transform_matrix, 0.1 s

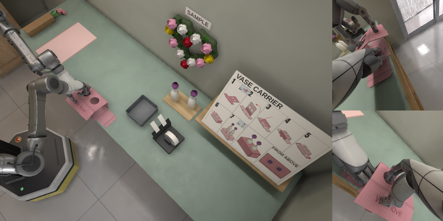R 600 24 881, -8 -15 -99, 87 47 -14, 55, tips 13 15 134, 25 86 136, 7 87 135, -11 43 70. L 543 126 783, -2 -10 -100, -52 85 -7, 39, tips 31 -105 101, 29 -155 104, 5 -166 110, -20 -156 106. Base. Camera 858 -641 1930, 13 38 -91, 95 -32 0
right matrix: -0.488 0.868 -0.085 0.600 0.868 0.474 -0.146 0.024 -0.086 -0.145 -0.986 0.881; gripper: 0.055; thumb: 0.013 0.015 0.134; index: 0.025 0.086 0.136; middle: 0.007 0.087 0.135; ring: -0.011 0.043 0.070
left matrix: -0.852 -0.523 -0.018 0.543 -0.519 0.849 -0.096 0.126 0.066 -0.073 -0.995 0.783; gripper: 0.039; thumb: 0.031 -0.105 0.101; index: 0.029 -0.155 0.104; middle: 0.005 -0.166 0.110; ring: -0.020 -0.156 0.106
base: 0.000 0.000 0.000

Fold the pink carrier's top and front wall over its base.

right matrix: -0.484 0.863 -0.146 0.599 0.875 0.475 -0.095 0.022 -0.012 -0.173 -0.985 0.878; gripper: 0.064; thumb: 0.011 0.008 0.134; index: 0.025 0.091 0.136; middle: 0.007 0.092 0.136; ring: -0.011 0.043 0.072
left matrix: -0.850 -0.525 -0.043 0.541 -0.522 0.850 -0.068 0.127 0.072 -0.035 -0.997 0.778; gripper: 0.024; thumb: 0.030 -0.105 0.101; index: 0.029 -0.156 0.104; middle: 0.003 -0.158 0.119; ring: -0.019 -0.156 0.105
